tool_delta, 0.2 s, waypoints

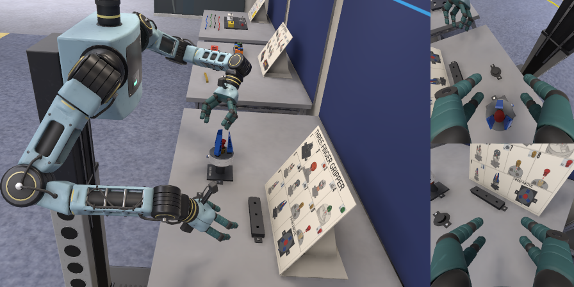R 57 698 784, 62 64 46, 59 0 -81, 60, tips 19 -38 131, 19 38 131, -19 38 131, -19 -38 131. L 35 590 1177, -35 72 -60, -86 0 51, 68, tips 18 42 132, 19 -41 132, -19 -41 132, -19 41 131. Base. Camera 837, 3 50 87, 100 -6 0

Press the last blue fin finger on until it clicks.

R500500500500500500499t500500500i500500500m500500500r500500500 L568518497504506495503t500501500i500498500m500498500r500503499 B500500500
